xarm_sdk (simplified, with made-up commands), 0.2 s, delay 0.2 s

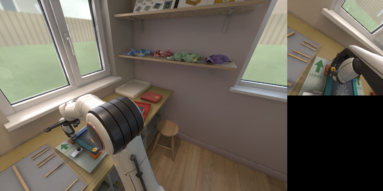R 696 95 869, 0 0 -100, 99 13 0, 17, tips 21 47 176, 33 86 178, 9 85 178, -15 61 79, -31 60 72. Base. Camera 8 95 1452, 64 -59 -49, -68 -73 0
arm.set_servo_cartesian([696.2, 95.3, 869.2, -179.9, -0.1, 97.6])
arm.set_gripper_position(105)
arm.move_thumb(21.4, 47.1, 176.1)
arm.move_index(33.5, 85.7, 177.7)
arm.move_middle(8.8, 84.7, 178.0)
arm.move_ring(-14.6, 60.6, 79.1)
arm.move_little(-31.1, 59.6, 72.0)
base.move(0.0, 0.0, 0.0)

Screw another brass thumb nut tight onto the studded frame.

arm.set_servo_cartesian([696.2, 96.7, 869.0, -180.0, 0.3, 78.9])
arm.set_gripper_position(7)
arm.move_thumb(23.4, 61.2, 172.1)
arm.move_index(32.5, 79.5, 175.6)
arm.move_middle(7.9, 74.7, 174.0)
arm.move_ring(-15.0, 61.1, 78.6)
arm.move_little(-30.4, 59.5, 72.0)
base.move(0.0, 0.1, 0.0)
